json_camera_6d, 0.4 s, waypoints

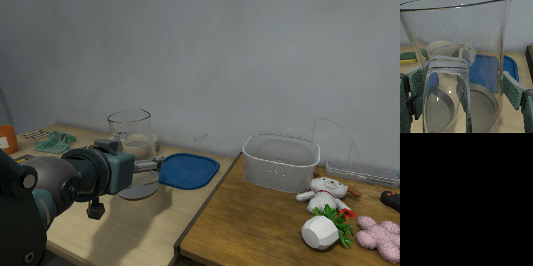R -167 62 605, 13 -3 99, 98 15 -13, 114. Camera 1297, -1 -93 -36
{"arm": {"position": [-0.167, 0.062, 0.605], "rotation": [0.146, -0.988, -0.054, 0.980, 0.152, -0.127], "gripper": 0.114}}

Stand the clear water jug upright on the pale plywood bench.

{"arm": {"position": [-0.239, 0.082, 0.641], "rotation": [0.117, -0.993, -0.024, 0.993, 0.118, -0.007], "gripper": 0.104}}
